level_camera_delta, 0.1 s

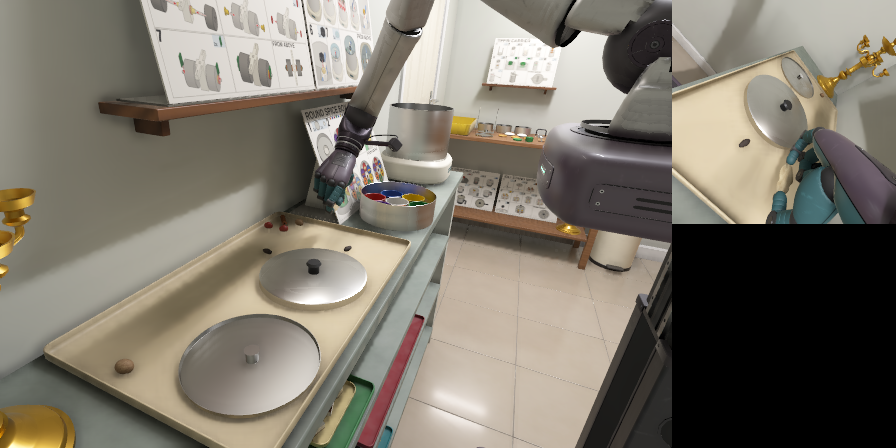R 7 326 824, -17 98 5, -31 -1 -95, 22, tips 16 21 106, 17 72 107, 6 44 67, -10 41 60, -21 41 54. Base. Camera 400, 2 40 92, 100 -4 0

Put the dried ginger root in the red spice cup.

R538495561501504499497t500502499i500498499m500500500r500500499l500500500 B500500500
